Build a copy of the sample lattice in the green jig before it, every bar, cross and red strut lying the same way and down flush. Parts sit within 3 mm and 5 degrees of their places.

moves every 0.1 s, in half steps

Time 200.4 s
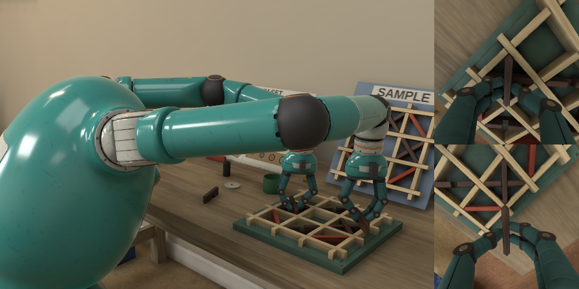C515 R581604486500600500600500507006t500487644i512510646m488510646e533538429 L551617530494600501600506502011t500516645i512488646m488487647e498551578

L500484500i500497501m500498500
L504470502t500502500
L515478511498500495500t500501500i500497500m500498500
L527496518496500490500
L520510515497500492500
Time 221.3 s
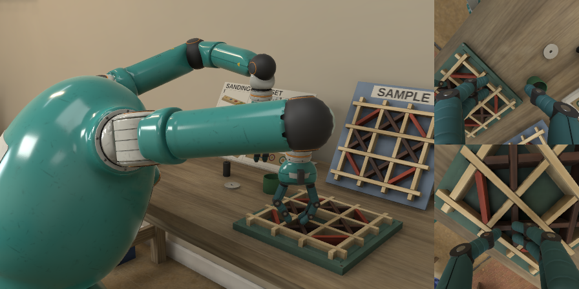C515 R547615506501600500600499503017t500483645i512517646m488517646e536540434 L529589554500600500497500600060t500539646i512462647m488462646e483527613

R500520500
R500514500502500501500
R500504500t500495500i500505500m500505500
R502480501t500484500i500513500m500513500
R498450499t500472499i500521500m500520500
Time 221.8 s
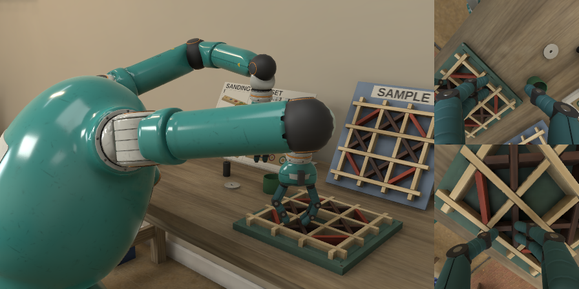C515 R547614506500600501600499503033t500474645i512524646m488524646e536540434 L529589554499600500497500600060t500539646i512462647m488462646e483528613

R478428491t500481500e483462484 L500500500
R453424483497500501500t500491500m500511500
R441426476t500500501
R437432474
R443442477499500502500t500501500
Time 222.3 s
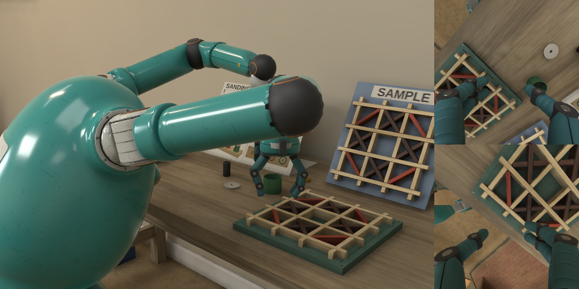C515 R534594501501600500600499503060t500460646i512538646m488538646e530531427 L529589554499600500497500600060t500539646i512462647m488462646e483527613

R456454482
R475474492
hold
R500500500
hold
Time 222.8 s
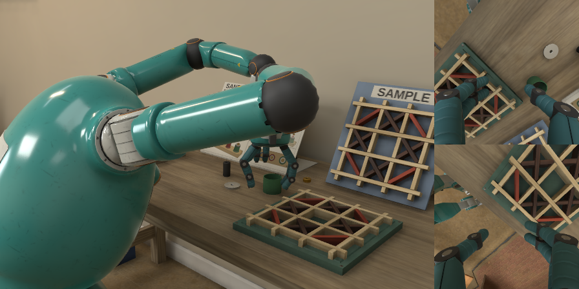C515 R529589499500600500600500503060t500461645i512538646m488538646e527529424 L529589554499600500497500600060t500539646i512462647m488462646e483527613

hold
hold
hold
hold
hold
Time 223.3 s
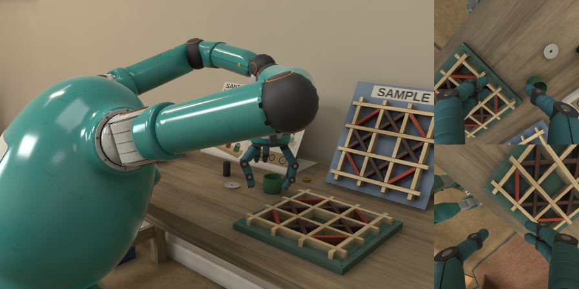C515 R529589499500600500600500503060t500461645i512538646m488538646e527529424 L529589554500600500497500600060t500539646i512462647m488462646e483527613

hold
hold
hold
hold
hold
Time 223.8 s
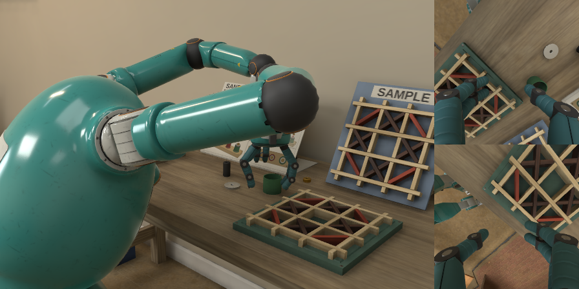C515 R529589499500600500600500503060t500461645i512538646m488538646e527529424 L529589554500600500497500600060t500539646i512462647m488462646e483527613

done
